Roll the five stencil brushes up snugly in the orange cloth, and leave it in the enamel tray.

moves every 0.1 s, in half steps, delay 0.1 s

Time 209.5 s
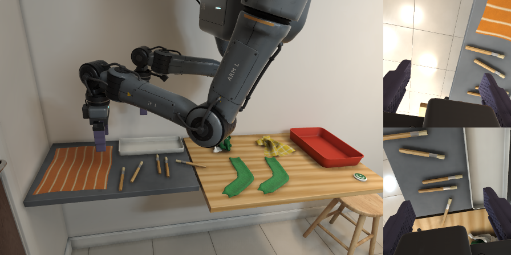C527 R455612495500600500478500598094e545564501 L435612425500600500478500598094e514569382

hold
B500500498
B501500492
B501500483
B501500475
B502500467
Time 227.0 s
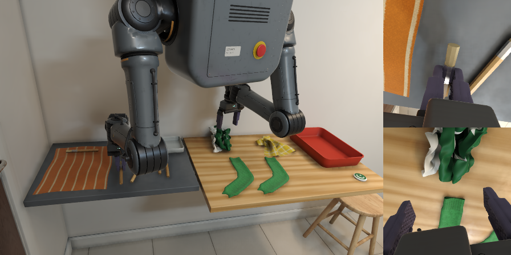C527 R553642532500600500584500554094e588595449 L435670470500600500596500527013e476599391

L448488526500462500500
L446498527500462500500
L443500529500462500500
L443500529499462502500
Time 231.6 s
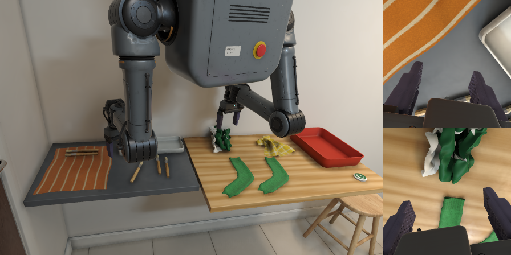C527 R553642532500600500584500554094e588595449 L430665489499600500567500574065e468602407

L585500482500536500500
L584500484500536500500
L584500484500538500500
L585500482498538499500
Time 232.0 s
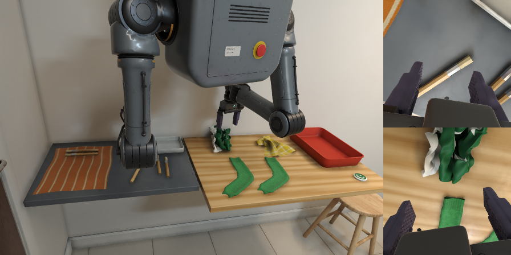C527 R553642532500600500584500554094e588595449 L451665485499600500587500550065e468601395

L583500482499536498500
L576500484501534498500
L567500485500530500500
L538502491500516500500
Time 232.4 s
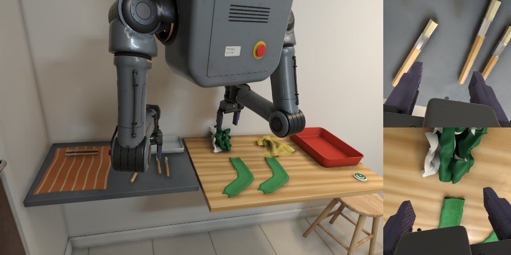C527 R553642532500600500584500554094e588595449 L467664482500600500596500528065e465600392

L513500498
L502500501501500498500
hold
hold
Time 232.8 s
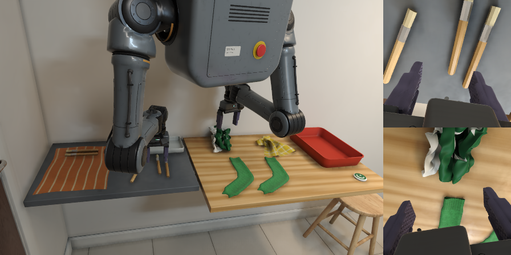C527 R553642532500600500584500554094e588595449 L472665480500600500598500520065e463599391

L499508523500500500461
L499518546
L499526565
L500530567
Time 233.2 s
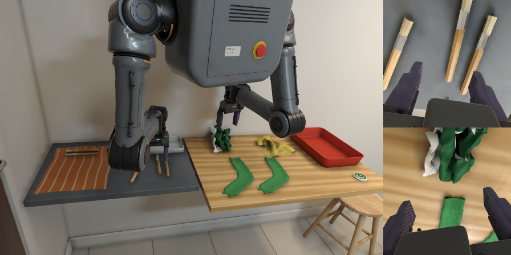C527 R553642532500600500584500554094e588595449 L472667487500600500598500520058e464601399

L499536558
L499542544
L499538523
L500530506500500500483
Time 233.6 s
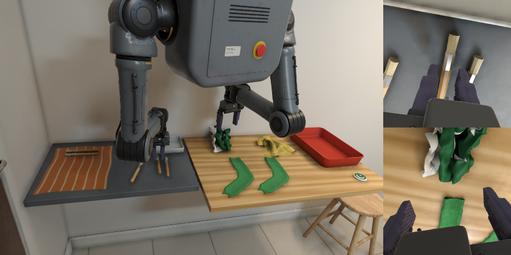C527 R553642532500600500584500554094e588595449 L472675498500600500598500520026e464603409

L500520500
L500510500
hold
L500508500500500500494
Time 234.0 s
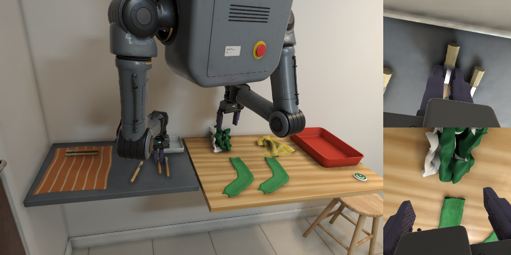C527 R553642532500600500584500554094e588595449 L472678499500600500598500520014e464603411

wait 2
L498480499500496500500
L494454498500490500500
L471444498500480500500
L447452496500468500500
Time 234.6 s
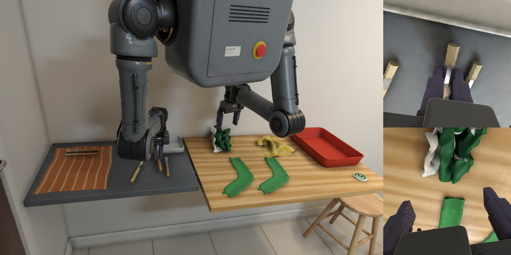C527 R553642532500600500584500554094e588595449 L471672499500600500597500525013e464603410

L430472495500464500500
L421492497500464500500
L416500495499462502500
L416500495499462502500
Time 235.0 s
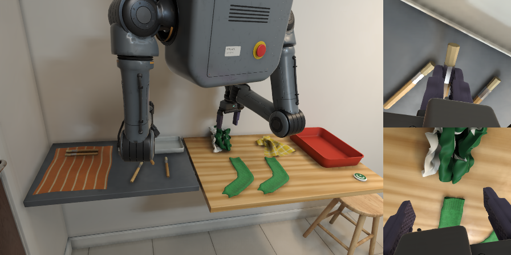C527 R553642532500600500584500554094e588595449 L455667498501600500586499551013e466603408

L416500495500464500500
L418500496500464500500
L417500498499464502500
L415500497499464502500
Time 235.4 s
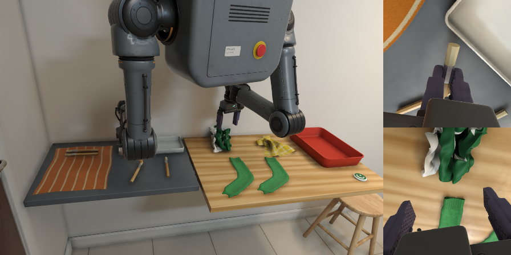C527 R553642532500600500584500554094e588595449 L434667497500600500566500575013e466603413

L416498495500464500500
L416500495500462500500
L418500496499462502500
L417498498499464502500
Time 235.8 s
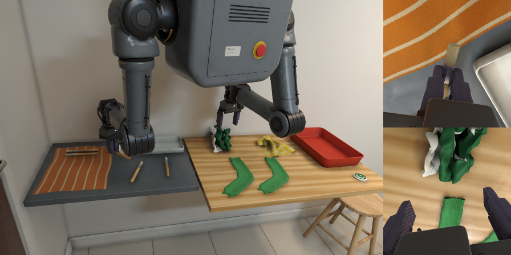C527 R553642532500600500584500554094e588595449 L418667496501600500545500589013e464603417

L416500495500464500500
L416500495500464500500
L418500496499464502500
L415498497499464502500
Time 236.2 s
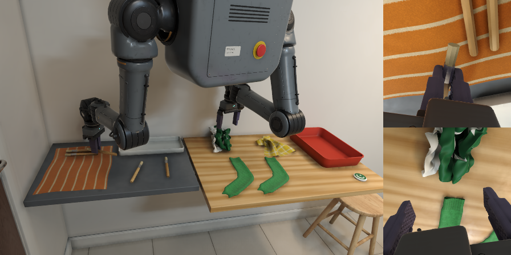C527 R553642532500600500584500554094e588595449 L399667495501600500519500598013e458602425

L415498497502464501500
L418504496502464501500
L430524495499466502500
L447542496499470502500
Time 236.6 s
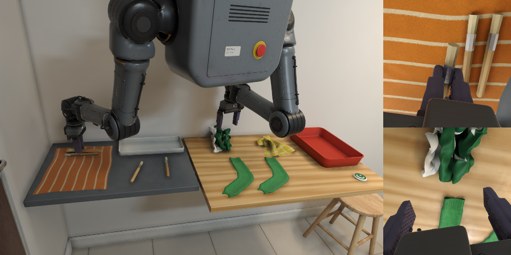C527 R553642532500600500584500554094e588595449 L379669494500600500488500599013e446598436

L473548498500482500500e475488520
L492544500500494500510
L500528500499500502504
L500512500
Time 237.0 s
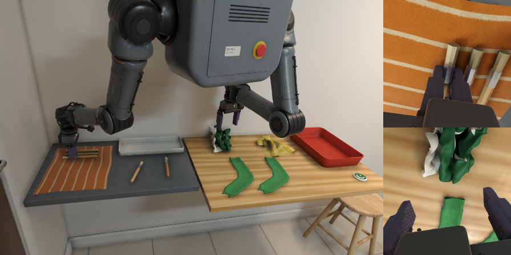C527 R553642532500600500584500554094e588595449 L376678493500600500480500598013e443596439

L500504500
hold
hold
hold
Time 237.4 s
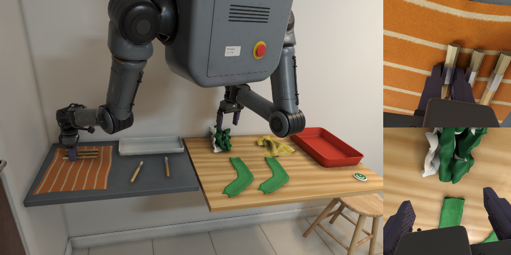C527 R553642532500600500584500554094e588595449 L376679493500600500480500598017e442596439

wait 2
L500474500500502500500
L504448499500504500540
L518438497500516500540
L540442493501530498540
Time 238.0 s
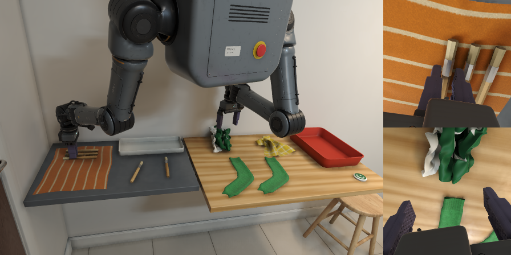C527 R553642532500600500584500554094e588595449 L377671493499600500483500599017e445598435

L564462490501536498540
L579486487498536499540
L586500486498538499540
L586502486500538500500
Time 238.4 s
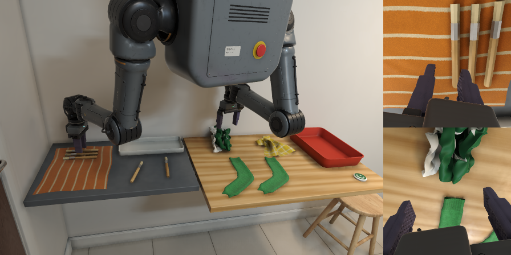C527 R553642532500600500584500554094e588595449 L389664491500600500506500600040e452601428

L584500486500536500500
L586500486501536498500
L586500486501536498500
L584502486500536500500
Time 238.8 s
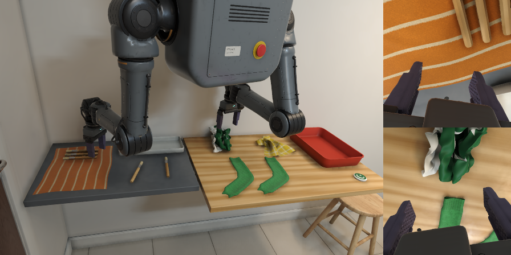C527 R553642532500600500584500554094e588595449 L407664488500600500534500594065e463603417

L584502486500536500500
L584500486501534498500
L584500486501536498500
L584500486500536500500
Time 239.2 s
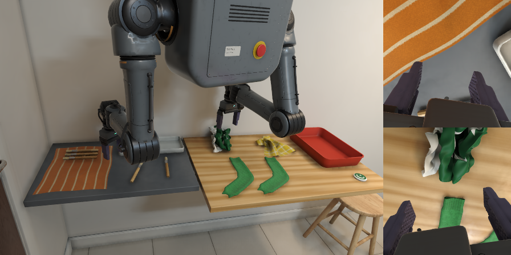C527 R553642532500600500584500554094e588595449 L426665485500600500558500581065e470602406

L583500488500536500500
L583500488498536499500
L584502486498536499500
L584502486501536498500
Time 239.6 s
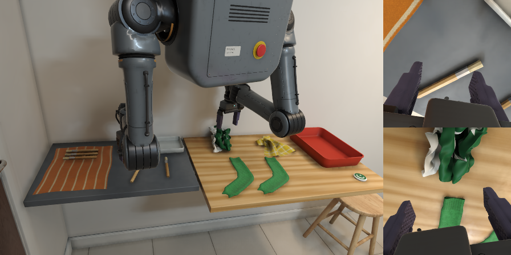C527 R553642532500600500584500554094e588595449 L445664483500600500578500562065e470601396

L584500486501536498500
L586500486500536500500
L584500486500536500500
L581500487501534498500
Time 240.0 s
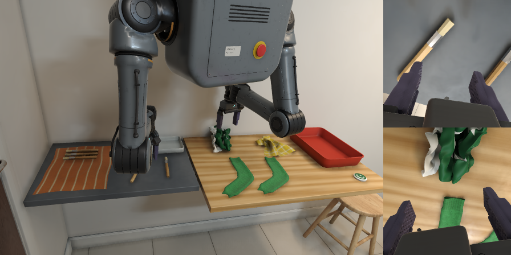C527 R553642532500600500584500554094e588595449 L466665479499600500594501535065e463599389

L576500490501532498500
L566500491500528500500
L538500493498516499500
L511500497
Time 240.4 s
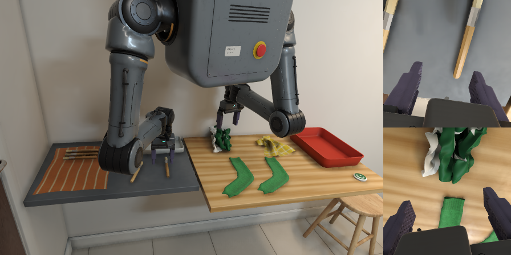C527 R553642532500600500584500554094e588595449 L480665477499600500599501515065e459599389

L502500501501500498500
hold
hold
L504516522500498500469
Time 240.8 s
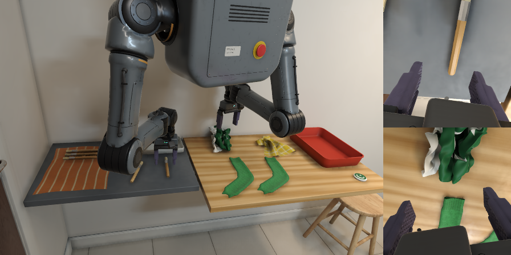C527 R553642532500600500584500554094e588595449 L482665476500600500599500512065e459599389

L506532542500496500500
L508544549500496500500
L508550542
L503548526500498500500
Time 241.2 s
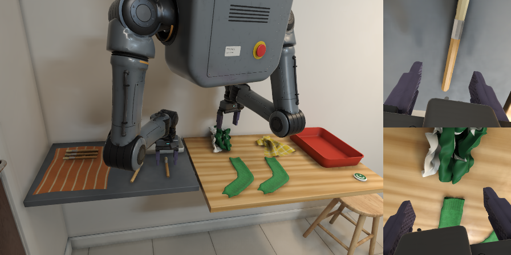C527 R553642532500600500584500554094e588595449 L483671484500600500599500515065e460601397

L499536510500498500460
L500522500502500501465
L500510500
L500504500500500500500
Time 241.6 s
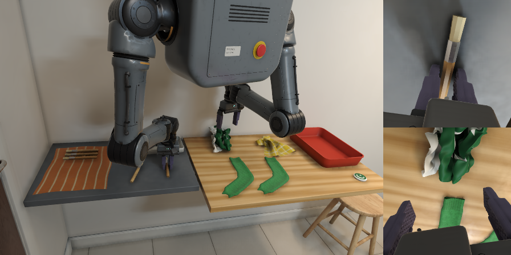C527 R553642532500600500584500554094e588595449 L483679487500600500599500515014e461602402

hold
hold
L498474499500496500500
L494446500500490500504
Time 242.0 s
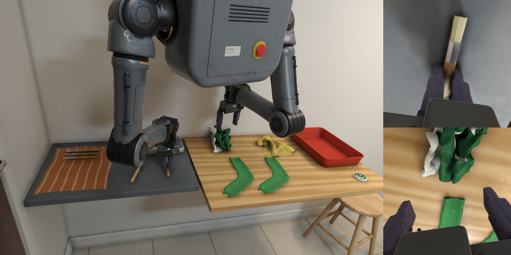C527 R553642532500600500584500554094e588595449 L483679487500600500599500516013e461602402

L471442499500478500500
L446454500500466500500
L427474501500462500500
L418492500500462500500
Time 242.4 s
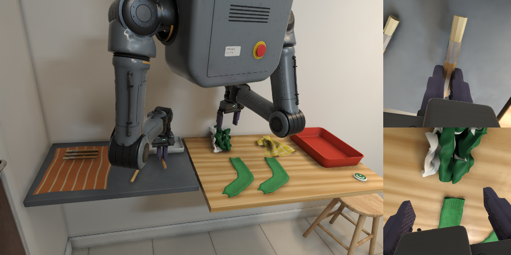C527 R553642532500600500584500554094e588595449 L473667487500600500593500538013e464601397

L414500501500462500500
L414500501500462500500
L414500501499462502500
L414500501499462502500
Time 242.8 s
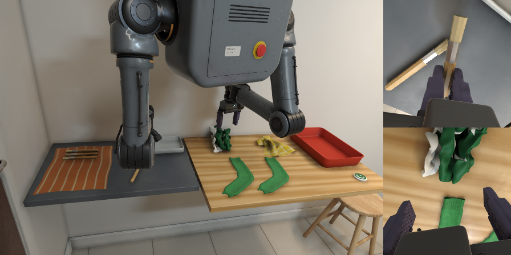C527 R553642532500600500584500554094e588595449 L456667487501600500580499560013e468601397

L413500503499464502500
L415500503500464500500
L414498501500462500500
L415500499499462502500
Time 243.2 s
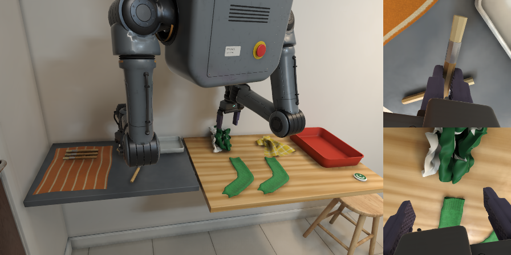C527 R553642532500600500584500554094e588595449 L435667487501600500557500582013e470602404

L414500501499462502500
L414500501500462500500
L416498501500462500500
L414498501499462502500
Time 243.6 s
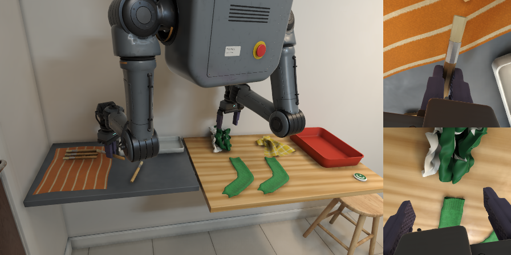C527 R553642532500600500584500554094e588595449 L416667487501600500530500595013e467603413

L412500500499464502500
L414500501500464500500
L416500501500462500500
L416502501499462502500
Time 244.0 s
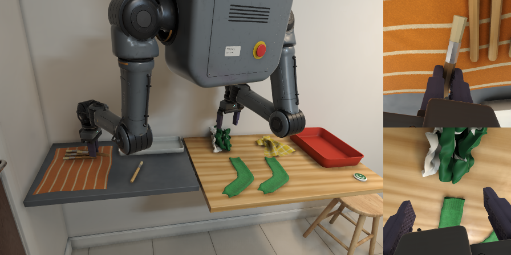C527 R553642532500600500584500554094e588595449 L399667487501600500506500600013e461602420

L427520501499464502500
L444540499499470502500
L471550499500482500500
L492546500500494500510
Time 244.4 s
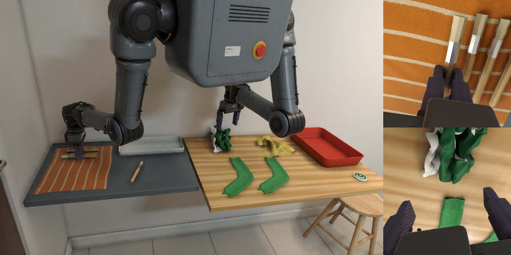C527 R553642532500600500584500554094e588595449 L385673487500600500481500598013e452600429

L500530500501500502504
L500514500
L500504500500500500500
hold
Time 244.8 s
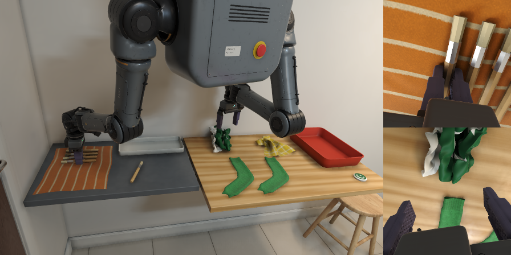C527 R553642532500600500584500554094e588595449 L385679487500600500480500598018e451600432

hold
hold
hold
hold
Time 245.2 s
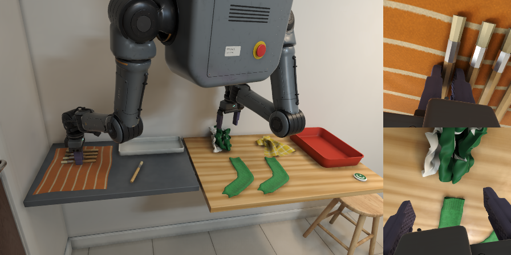C527 R553642532500600500584500554094e588595449 L385679487500600500480500598017e451600432

L500474500500498500500
L503448497500492500540
L515438484500482500540
L531442468500470500540
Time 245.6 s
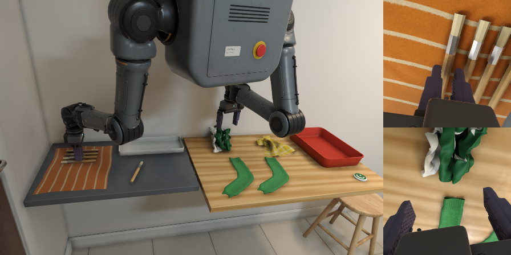C527 R553642532500600500584500554094e588595449 L385671487500600500476500597017e452600430

L547462448500464500540
L559486437500464500531
L565500430499464498500
L567502433499464498500
